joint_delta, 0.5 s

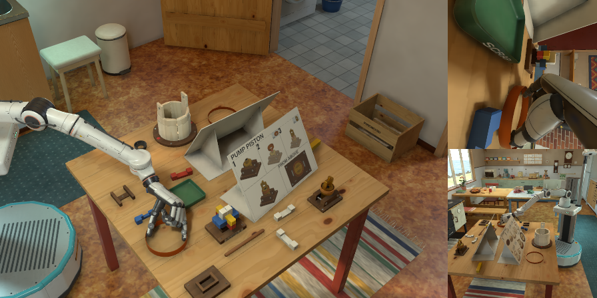R joints 20 75 46 -89 42 27, 817 -467 23, -22 -74 -64, 96 -29 1, 76, tips 20 1 179, 22 135 180, 9 61 105, -14 57 94, -30 56 85. Torso joints 535. Base. Camera 876 -1583 1464, 10 73 -68, 99 -14 0

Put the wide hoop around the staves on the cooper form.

R499503499497502502544t507469490i502526491m500501499r500500500l500500499 B500500500
